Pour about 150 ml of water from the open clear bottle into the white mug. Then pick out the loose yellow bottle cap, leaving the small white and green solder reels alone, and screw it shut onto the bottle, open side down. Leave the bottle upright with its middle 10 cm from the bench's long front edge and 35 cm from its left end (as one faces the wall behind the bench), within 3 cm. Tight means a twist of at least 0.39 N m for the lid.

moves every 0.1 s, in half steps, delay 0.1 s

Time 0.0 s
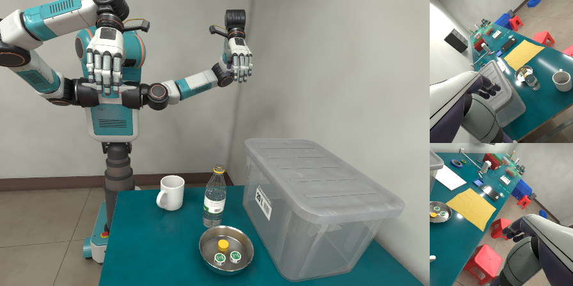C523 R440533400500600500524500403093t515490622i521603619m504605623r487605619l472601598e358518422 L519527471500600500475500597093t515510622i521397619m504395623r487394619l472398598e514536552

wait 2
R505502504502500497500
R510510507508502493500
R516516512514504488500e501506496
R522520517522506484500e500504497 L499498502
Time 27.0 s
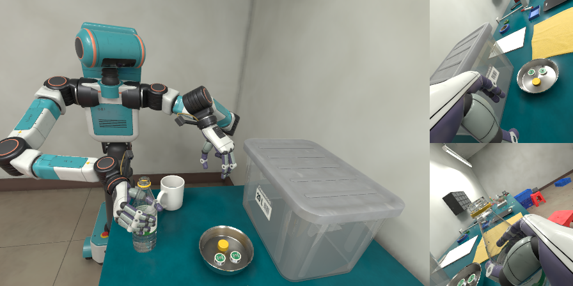C523 R473607369594529483485490402028t522524620i520570622m504564623r488570619l471577607e352601415 L511591406500600500416500554057t515490622i523417623m507417623r491469578l482468571e521578489

Rt500499500i500501500m500501500r500501500l500501500 L512530444500466500500i500503500m500504500
R499496502500500500500 L513530447500464500500t500496500m500502500
Rt499502499i500501500m500501499r500502500l500501500 L513530447498464499500i500503500m500503500
Rt499502499l500501500 L514532445500466497500t499497500
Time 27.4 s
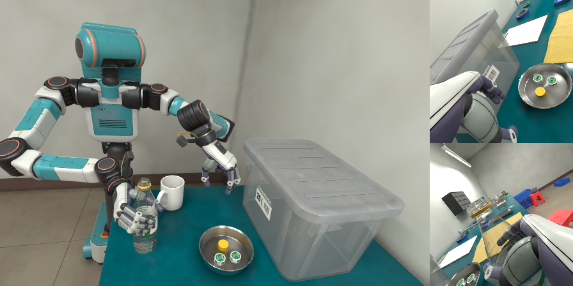C523 R473607369594529482484490402035t522520620i520573622m504567624r488572619l471578607e352602415 L514598393499600500404499529050t516486622i523420623m506420623r491469578l482468571e515580476

Rt499498500i500503501m500504500r500505500l500505499 L514534445500466497500t499497500i500502500m500502500
Rt496492501i500510501m500511500r500509500l501506499 L514534448498466499500t500494499i500504500m500503499l500499500
Rt494486501i501513500m501518499r500512500l501507498 L513534450498466499500t500501500i500501500m500501500
Rt492481501i501517499m500518500r500512500l502509497 L515538451498464499500t500499500
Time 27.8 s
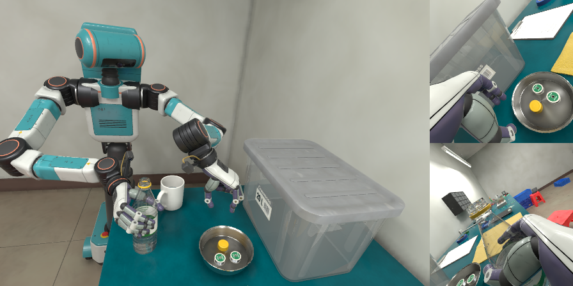C523 R473607369594529482484490402046t520515621i520580623m504574623r488578619l471583606e352602415 L518606381500600501400500503043t515481622i523424623m506423622r491469578l482468570e505581462

Rt495485500i501516497m500515499r500512500l501509497 L514542455498466499500t501493499i500504500m500504500r500500498l501500499
Rt498493501i500508499m500509500 L510544467498468499500t500501500i500499500m500499500r500499500l501500501
Rt500501501m500504500l500502499 L504536481498476499500t500501500m500499500r500500501
Rt501504500 L502518491r500500501
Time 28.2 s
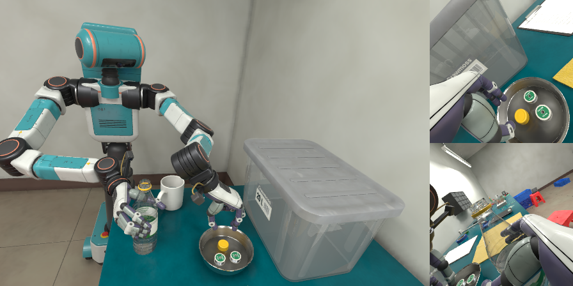C523 R473607368594529482484490402080t514499622i521596621m504592623r488592619l472593603e352601415 L520615373500600501402500478039t515479621i523425623m506425623r491468578l482468570e493580450

hold
Ri500499500 L502500501500500500500r500500499
hold
Ri500499500
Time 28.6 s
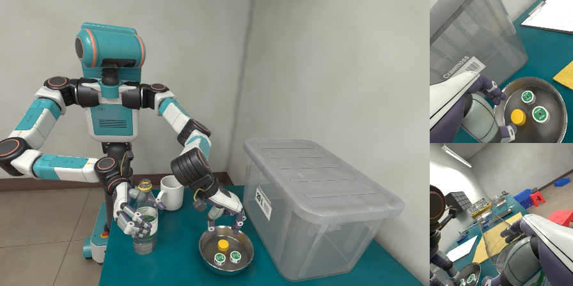C523 R473607369594529482484490402075t515503622i521595622m504592623r488592619l472592603e352601415 L520616372500600500403500475044t515482622i523423623m506423623r491468579l482468571e490580448

L499498502
L499508502
Ri500499501 L502530501
Ri500498501 L503544500
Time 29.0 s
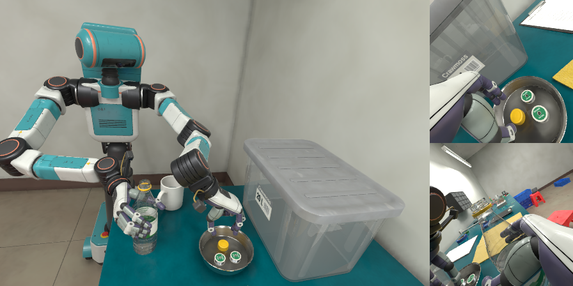C523 R473607369594529482484490402075t515503622i521594622m504592623r488592619l472592603e352601415 L520618372500600500403500476044t515482622i523423623m506423623r491468579l482468571e490581448

L503542500
L500532500
Ri500498500 L500524500
L500518503e502502501
